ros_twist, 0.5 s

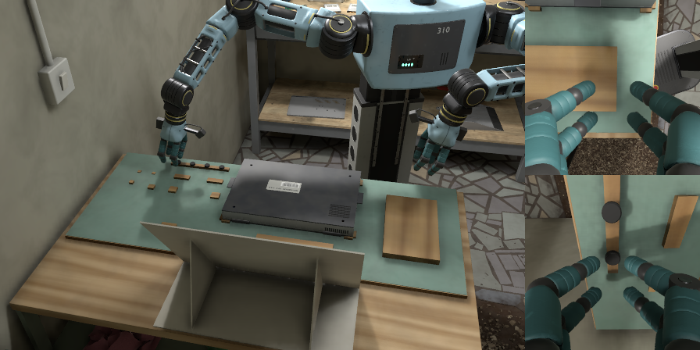R 113 -728 40, -7 -20 -98, 94 -34 0, 23, tips 18 -20 131, 19 20 131, -19 20 131, -19 -20 131. L 405 -82 151, -10 -25 -96, -94 34 1, 33, tips 18 25 131, 19 -24 131, -19 -24 131, -19 24 131. Base. Camera 1406 -591 925, -79 8 -60, 12 99 -3

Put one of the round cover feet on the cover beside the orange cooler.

right_twist: {linear: {x: 0.000, y: 0.000, z: -0.006}, angular: {x: 0.00, y: 0.00, z: 0.00}}
right_gripper: {position: 0.017}
right_thumb: {thumb_x: 0.000, thumb_y: 0.010, thumb_z: 0.000}
right_index: {index_x: 0.000, index_y: -0.009, index_z: 0.000}
right_middle: {middle_x: 0.000, middle_y: -0.011, middle_z: 0.000}
right_ring: {ring_x: 0.000, ring_y: 0.009, ring_z: 0.000}
left_twist: {linear: {x: 0.000, y: 0.000, z: 0.000}, angular: {x: 0.00, y: 0.00, z: 0.00}}
left_gripper: {position: 0.033}
left_thumb: {thumb_x: 0.000, thumb_y: 0.000, thumb_z: 0.000}
left_index: {index_x: 0.000, index_y: 0.000, index_z: 0.000}
left_middle: {middle_x: 0.000, middle_y: 0.000, middle_z: 0.000}
left_ring: {ring_x: 0.000, ring_y: 0.000, ring_z: 0.000}
cmd_vel: {linear: {x: 0.000, y: 0.000}, angular: {z: 0.000}}
